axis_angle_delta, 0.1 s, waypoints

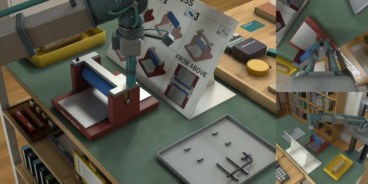R 668 -319 145, 0 0 -100, -66 -75 0, 16. Base. Camera 70 -1090 832, 50 62 -60, 78 -62 0

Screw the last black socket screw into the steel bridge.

position: 0.0 0.0 0.1; rotation: 0.00 -0.03 1.00 1.3; gripper: 0.0
base: -0.1 0.0 0.0
